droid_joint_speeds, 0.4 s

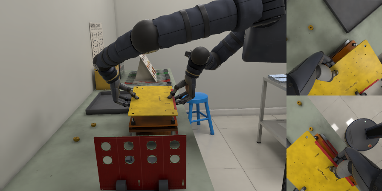R joints 45 2 -84 108 23 -106 -130, 401 98 135, 73 41 -55, -31 -52 -80, 0, tips 16 37 124, 21 54 126, 3 51 124, -12 49 122, -27 48 109. L joints 76 35 -97 61 115 -75 43, 543 173 139, -71 -51 -49, -55 -3 83, 0, tips 15 -40 124, 21 -54 125, 5 -52 125, -12 -51 122, -28 -53 111. Torso joints 764. Base. Camera 17 994 448, 49 -82 -29, -87 -49 -5

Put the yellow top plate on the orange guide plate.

[0.00, 0.00, 0.01, -0.02, 0.03, 0.02, -0.02, 1.00, 0.000, 0.000, 0.000, 0.000, 0.000, 0.000, 0.000, 0.000, 0.000, 0.000, 0.000, 0.000, 0.000, 0.000, 0.000, 0.00, -0.01, -0.01, 0.00, -0.03, 0.02, 0.02, 1.00, 0.000, 0.000, 0.000, 0.000, 0.000, 0.000, 0.000, 0.000, 0.000, 0.000, 0.000, 0.000, 0.000, 0.000, 0.000, 0.000, 0.000, 0.000, 0.000]
